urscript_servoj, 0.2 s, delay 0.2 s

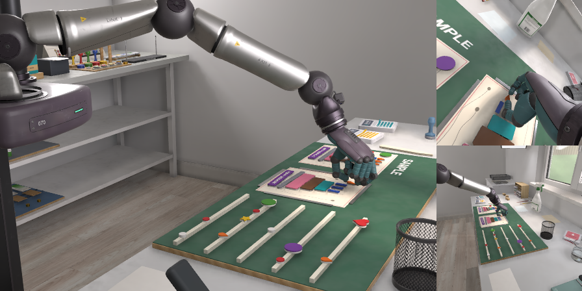R joints -45 83 -37 43 21 38 39, 696 343 773, -12 1 -99, 98 -13 -12, 5, tips 18 31 106, 18 61 108, 6 43 70, -9 40 62, -21 40 56. Torso joints 692. Camera 871 -883 1216, -36 89 -28, 93 37 -1
servoj([-0.7775, 1.4462, -0.6392, 0.7444, 0.3643, 0.6548, 0.6753])
rq_move(240)
set_thumb([0.018, 0.031, 0.106])
set_index([0.018, 0.061, 0.108])
set_middle([0.006, 0.043, 0.070])
set_ring([-0.009, 0.040, 0.062])
set_little([-0.021, 0.040, 0.056])
set_torso([0.692])

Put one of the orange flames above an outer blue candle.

servoj([-0.7700, 1.4758, -0.6406, 0.7061, 0.3626, 0.6569, 0.6914])
rq_move(246)
set_thumb([0.017, 0.032, 0.105])
set_index([0.018, 0.058, 0.107])
set_ring([-0.010, 0.040, 0.063])
